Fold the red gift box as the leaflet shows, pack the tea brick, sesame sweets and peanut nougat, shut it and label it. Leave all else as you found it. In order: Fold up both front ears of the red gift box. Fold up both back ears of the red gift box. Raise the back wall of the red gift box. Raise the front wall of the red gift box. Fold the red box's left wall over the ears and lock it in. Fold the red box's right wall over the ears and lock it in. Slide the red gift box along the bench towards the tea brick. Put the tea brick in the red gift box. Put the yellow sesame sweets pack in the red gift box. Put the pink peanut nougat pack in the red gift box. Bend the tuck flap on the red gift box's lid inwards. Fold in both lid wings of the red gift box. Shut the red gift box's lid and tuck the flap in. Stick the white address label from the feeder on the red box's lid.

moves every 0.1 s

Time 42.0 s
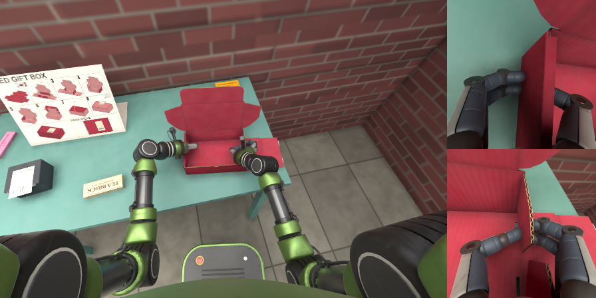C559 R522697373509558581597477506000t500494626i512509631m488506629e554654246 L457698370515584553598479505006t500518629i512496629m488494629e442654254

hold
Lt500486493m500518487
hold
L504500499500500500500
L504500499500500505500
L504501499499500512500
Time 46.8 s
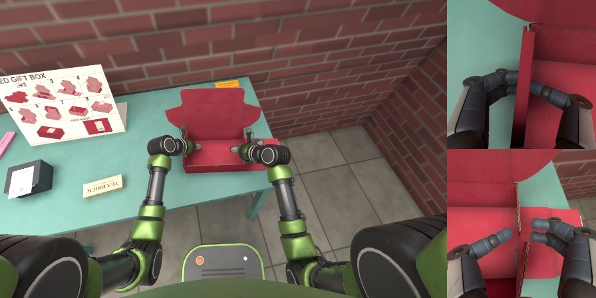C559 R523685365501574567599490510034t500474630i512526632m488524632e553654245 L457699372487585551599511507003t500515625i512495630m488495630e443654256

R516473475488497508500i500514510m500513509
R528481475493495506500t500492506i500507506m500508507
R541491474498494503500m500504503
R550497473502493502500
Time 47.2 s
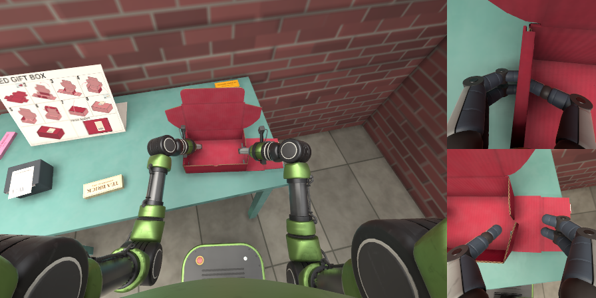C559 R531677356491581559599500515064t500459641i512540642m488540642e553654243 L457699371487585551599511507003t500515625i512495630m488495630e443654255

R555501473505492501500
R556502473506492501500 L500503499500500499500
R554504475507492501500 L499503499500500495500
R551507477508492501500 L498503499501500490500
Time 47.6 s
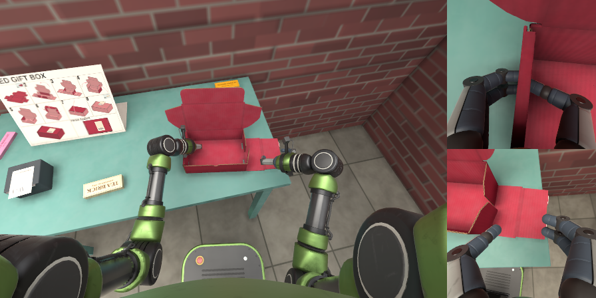C559 R550678347484576562597500525065t500458641i512540642m488540642e549654237 L457699372488585551599510507003t500515625i512495630m488495630e443654256

R544517483511492500500 L497503499501500487500
R536527490514491499500 L497503499501501486500
R527535496516491499500 L497503499501501485500
R520537503517492499500 L497503499501500486500
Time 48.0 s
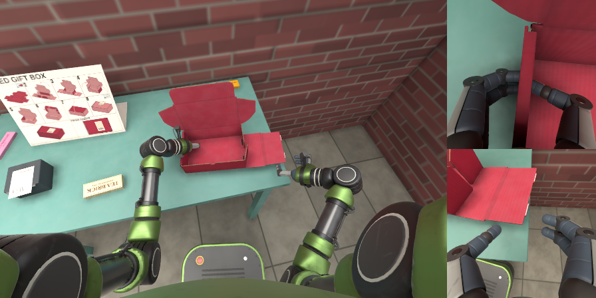C559 R564685343476566571594496535065t500458641i512540642m488540642e545654238 L456699372502585552600494506003t500515626i512495630m488495630e442654256

R512528514513494499500 L498503499501500490500
R505516525508496499500 L499503499
R501506533 L500503499500500503500
R498499534 L501502499500500509500
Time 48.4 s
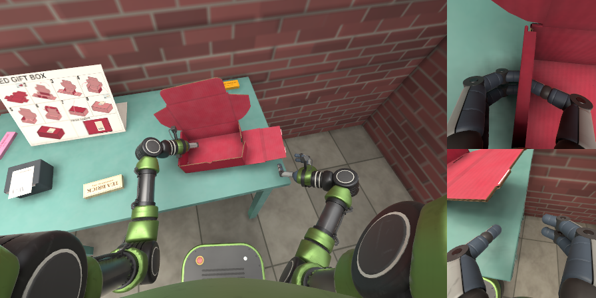C559 R567692350472557577591491540065t500458641i512540642m488540642e549654244 L456699372508585552599487507003t500515626i512495630m488495629e441654256

R493487524499501501500 L502502499500500513500
R488474511497501503500 L503502499500501514500
R483466502495500503500 L502502499500500514500
R479465498494500503500 L502502499500500513500
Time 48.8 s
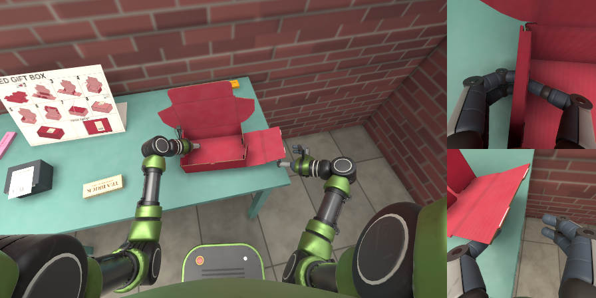C559 R563686356471558576592494540065t500458641i512540642m488540642e551654247 L456699372494585552600502507002t500515625i512494630m488496629e442654255

R475468498493500503500 L502502499500500510500
R472471498492500504500 Lt500488493i500515490
R469474498491500504500
R467477499490500504500 L501502498
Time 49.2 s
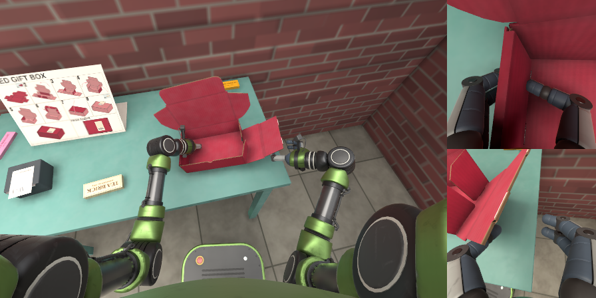C559 R554675356469564570592501540065t500459641i512540642m488540642e552654247 L456699372487584552599510507003t500514625i512492631m488496630e443654256

R464481499490500503500 Li500517488m500513491
R462485500490500503500
R461490501490501504500
R461494501489502504500
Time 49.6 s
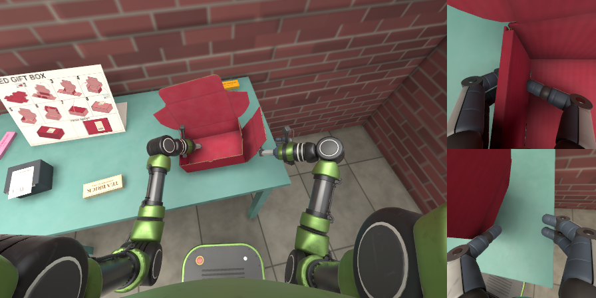C559 R541670356466571562592510539064t500459641i512540642m488540642e553654248 L457699372488584552599510507003t500514625i512492631m488496630e443654255

R461500502489506505500 L501503498499501501500
R461505502488510506500 L501502498
R463513503489515507500
R467519504490518507500
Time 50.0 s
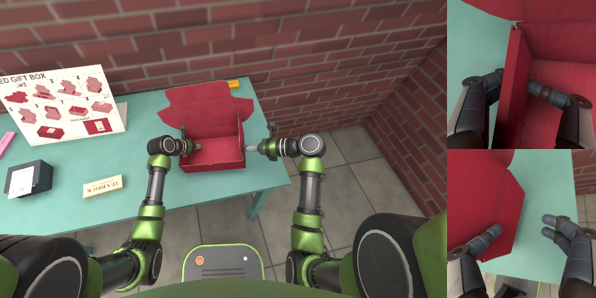C559 R530671356467577555593519530064t500459641i512540642m488540642e553654248 L457699372488585552599511507002t500514625i512493631m488496630e443654256

R471526507493518505500t500495500
R474532511496516501500t500486502 Li500516490
R479537516499511493500t500477504
R483537519500506486500t500497501i500496494m500496494 Lm500517489
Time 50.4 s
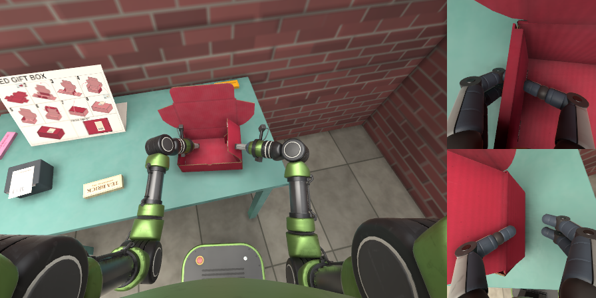C559 R522678360473579555596526509041t500483634i512540642m488540642e552654246 L454699373486584552599512507002t500510623i512490632m488491632e442654257

R486530518500502486500t500509497i500495493m500495493 Lt500493496
R489522516499501489500t500506498 Li500520487
R495521513498501492500i500496493m500496493
R500523513498501493500i500496495m500496495
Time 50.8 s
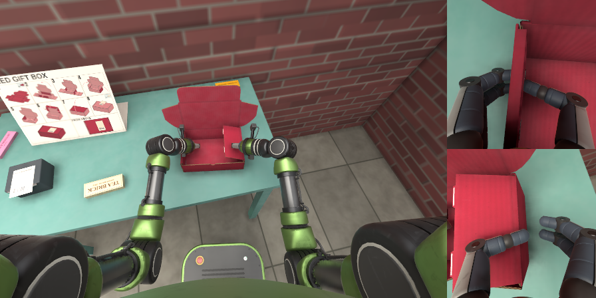C559 R520685366485582555599513507014t500503619i512535635m488534634e554655252 L456699373487584552599511507002t500509623i512489633m488490632e444654257

R502525514498500493500t500492510i500495496m500495496
R502528513498500493500i500496498m500495499 Lt500493495
R501501502500500501500t500478515i500488499m500488499 L501501502500500500500
Rt500469516m500489500
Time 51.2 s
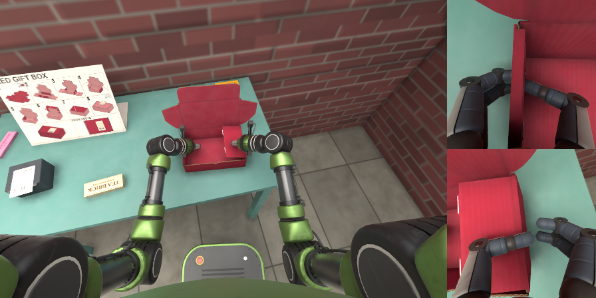C559 R520686369490583554599508506005t500506615i512528631m488527631e553654256 L456699373487584552599511507002t500510623i512490632m488491632e443654258

Rt500464516i500491500
Rt500463513
Rt500461513
Rt500463513
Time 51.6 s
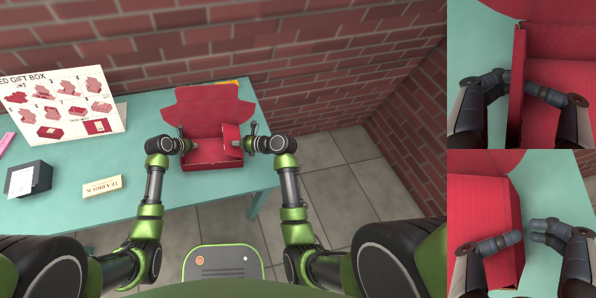C559 R521684367486583555599512506012t500490622i512520631m488519631e552654253 L453699373486584552599512508003t500510623i512489632m488490632e442654256

R493505499t500464512
Rt500465512
Rt500464513
hold
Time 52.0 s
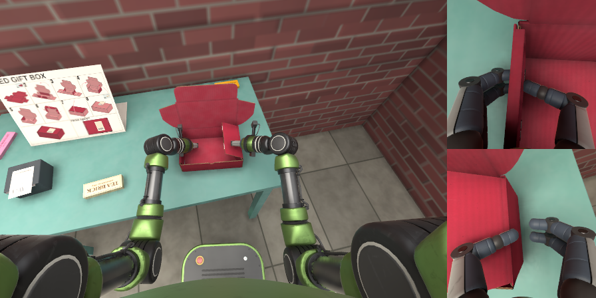C559 R521684367486582555599513507016t500487623i512519631m488519631e552654253 L453699373486584552599512507003t500509623i512488633m488490632e442654257

hold
Rt500465511
hold
hold
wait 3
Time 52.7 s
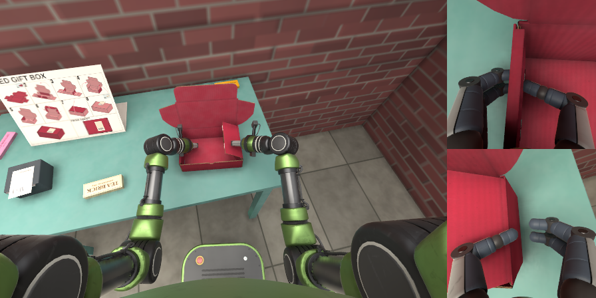C559 R521684367486582555599513507016t500486625i512519631m488519631e552654253 L453699373486584552599512507003t500509623i512488633m488490632e442654257

R502499498500500499500t500475511i500498500m500498500
R513494496501499500500t500494507i500495500m500495500
R522493489503497499500t500500504
R528495481506494498500t500504501i500495500m500495500 L507501497
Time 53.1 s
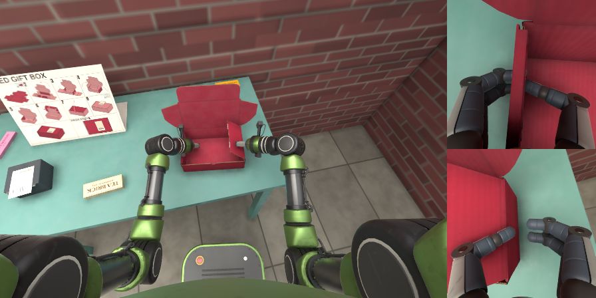C559 R527682365484581556599513510016t500482630i512515631m488515631e553654251 L455699372487584552599511507002t500511623i512491632m488492631e443654256

R532498472508492497500t500506499i500495500m500495500 Lt500491495i500517489m500516489
R531500466510492497500t500506499i500495500m500495500 Lm500516490
R523502462512493497500t500506500i500495500m500495500 L501502498i500516490
R513504459514494497500t500505500i500495500m500495500
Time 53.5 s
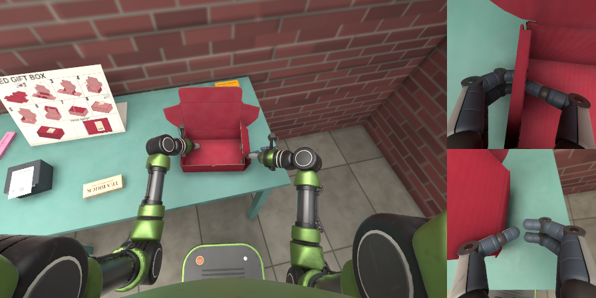C559 R536682353481575564598508520003t500490630i512510631m488510631e551654239 L455699372487584552599512507002t500511623i512492632m488492632e443654256

R500506457515496497500t500505500i500495500m500495500 L500503499
R489506457515498497500t500504500i500495500m500495500 L500504499
R475507464513501498500t500503498i500498499m500498499
R462507472510502498500t500508494i500494496m500494496
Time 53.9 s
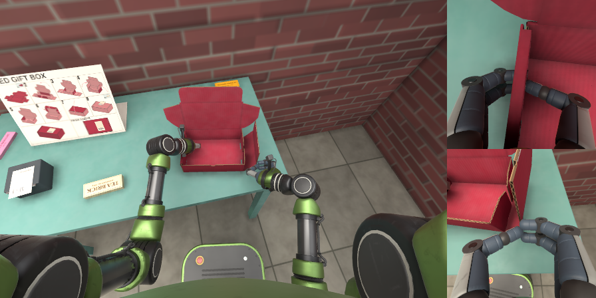C559 R531685341482564575597501523000t500494629i512506630m488505630e549649219 L456699373487584552599512507002t500511623i512492632m488492632e443654256

R450507482507504499500t500514489i500489493m500489493
R441507489504505500500t500517486i500486491m500486491
R436508493503505501500t500511492i500490495m500490495
R433508494502505501500t500506497i500495498m500495498
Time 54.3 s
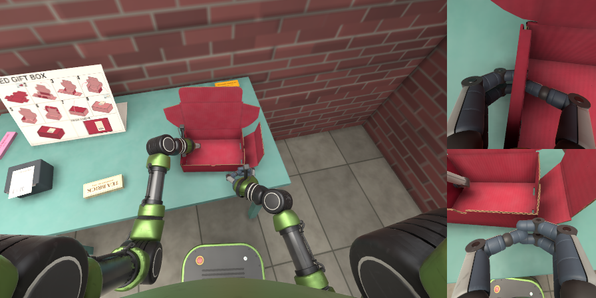C559 R511687337487560579599499517000t500500625i512502628m488502628e563647214 L456699373487584552599512507002t500511623i512492632m488492632e443654257

R432507494503506501500t500500501i500500501m500499500
R431506494503506501500t500496503i500502502m500502502
R430505494503505501500t500495502i500503501m500503501
R434505494503504502500i500502501m500502501
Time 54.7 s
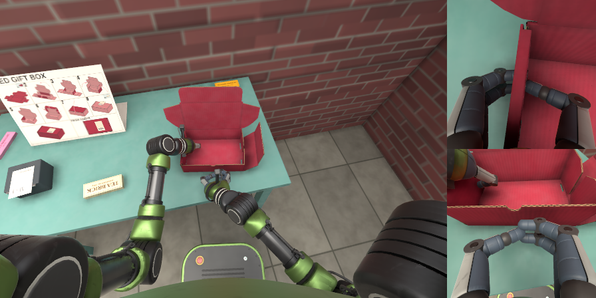C559 R488690335493557582600499510000t500496627i512504630m488504630e571650229 L456699373487584552599512507002t500511623i512492632m488492632e443654256

R453503495502503502500t500498501i500501500
hold
R493500498m500499500
Rt500501500i500499500
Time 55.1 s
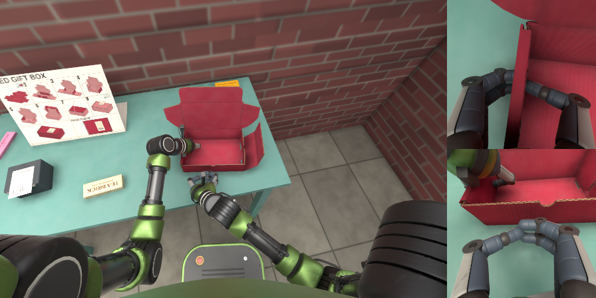C559 R479690334494556583600500508000t500495628i512505630m488505631e568652237 L456699373487584552599512507002t500511623i512492632m488492632e443654256

hold
R499500500
R491500504500503500500
R483500509500505500500
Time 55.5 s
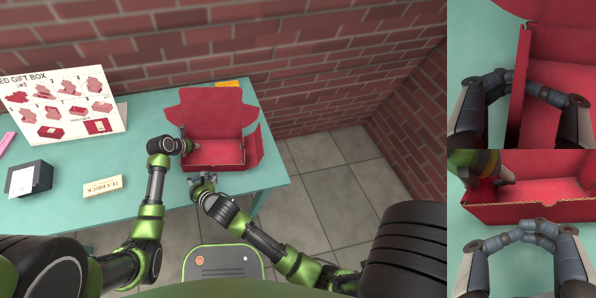C559 R477691335495556583600500506000t500496628i512505631m488504631e567653238 L456699373487584552599512507002t500511623i512492632m488492632e443654256

R480499513500505500500
R484499514500504500500t500501501i500499499m500499499
R491499515
R496499515
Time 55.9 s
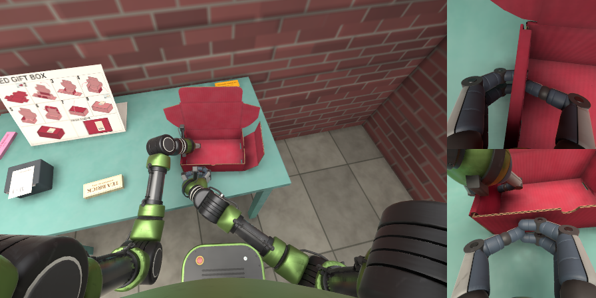C559 R472690340499556583600500501000t500496628i512505630m488504631e561654243 L456699373487584552599512507002t500511623i512492632m488492632e443654256

R499499511
hold
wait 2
Lt500490494i500515490m500515490
hold
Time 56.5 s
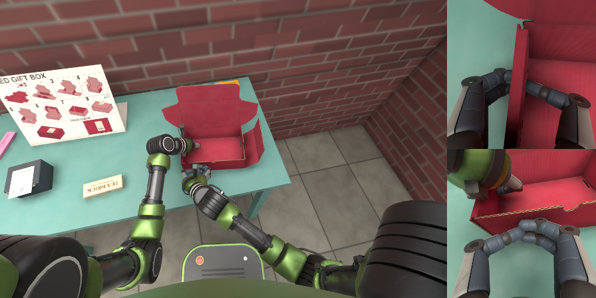C559 R472690342499556583600500501000t500496628i512505629m488505631e559654244 L455699373487584552599511507002t500511623i512492632m488493632e443654257

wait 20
R499500502
R499500503 L500504498 B499500500
R498500506 L499504501 B496499500
R497500509 L498504504 B493498500
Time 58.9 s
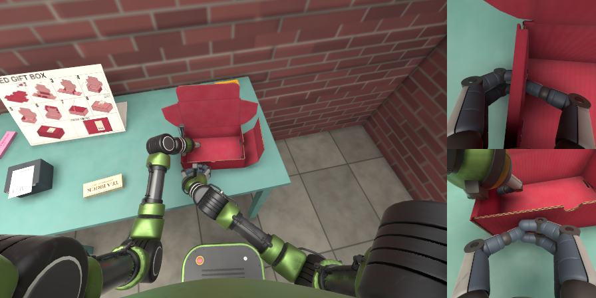C559 R472690342499556583600500501000t500496628i512505629m488505631e559654244 L455699374486584552599511507002t500511623i512492632m488493631e443654257

R496500511 L497504506 B491498501
R496500513 L497504508 B489497501
R495499515 L496504510 B487497500
R494500516 L495504511 B486496500
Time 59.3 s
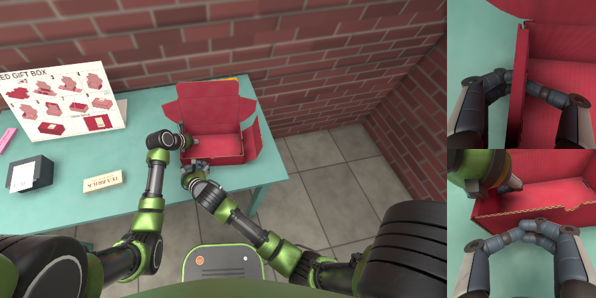C559 R471691347499556583600500501000t500496629i512505630m488505631e556654246 L454699378486584552599512507002t500512623i512492632m488493631e443653261

R494499517 L495504511 B486496500
R494499518 L495504512 B486496500
R495499518 L496504512 B487497500
R495499516 L496504511 B488497500
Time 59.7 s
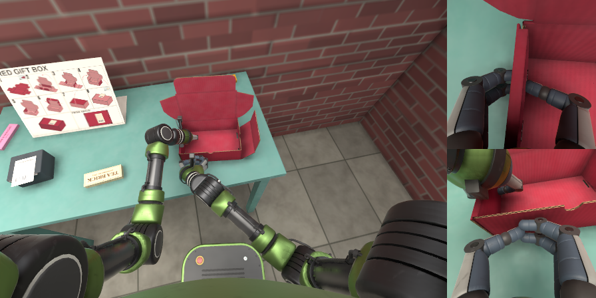C559 R469690353499556583600500501000t500496629i512505629m488505631e552654250 L452699384486584552599512507002t500512623i512492632m488493631e442652268

R495500514 L496504509 B490497500
R496500512 L497504507 B492497500
R497499509 L498504504 B495498501
B497499501
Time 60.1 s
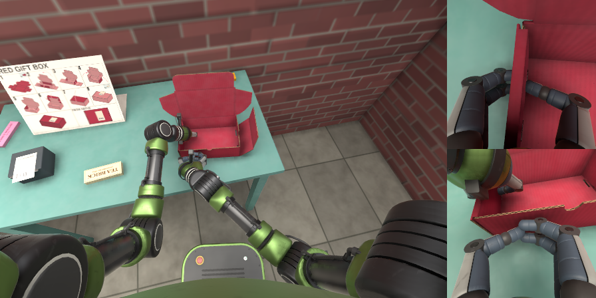C559 R467690356499556583600500501000t500496629i512505629m488505631e549654252 L451699388486584552599512507002t500512623i512492632m488493631e442651271

R499500504
L500504498m500514491
hold
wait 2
R500500499 L500500499500500500500
